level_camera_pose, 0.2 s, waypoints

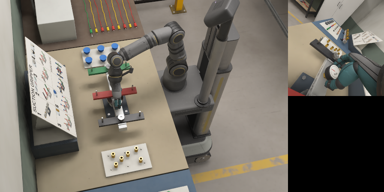R -56 1538 1025, -1 100 1, 3 1 -100, 48, tips 13 9 105, 20 70 105, 6 70 105. Base. Camera 2491, 4 82 57, 100 -5 0
R486885506499600501503501400048t500500500i500500500m500500500 B500500500

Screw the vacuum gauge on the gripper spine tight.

R486885506500600500560500420048t500499500
